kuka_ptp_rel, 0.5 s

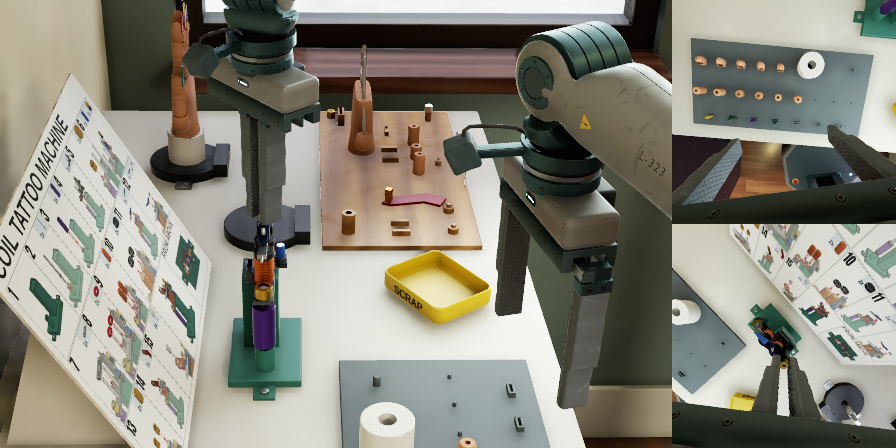R joints 85 21 -87 75 85 -89 27, 713 -113 173, 0 0 -100, 45 -89 0, 12. L joints 73 42 -73 118 81 -101 73, 528 196 178, 0 0 -100, 0 -100 0, 128. Torso joints 756. Base. Camera 914 925 767, -23 -83 -50, -97 25 1

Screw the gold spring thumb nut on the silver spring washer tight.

R: PTP_REL {A1 1.10, A2 -0.06, A3 -1.63, A4 -0.32, A5 1.39, A6 0.93, A7 -48.55}
R: GRIP(16.7)
L: PTP_REL {A1 0.25, A2 -0.04, A3 0.13, A4 -0.03, A5 0.30, A6 -0.20, A7 0.04}
SET_torso({t1 -2.8})
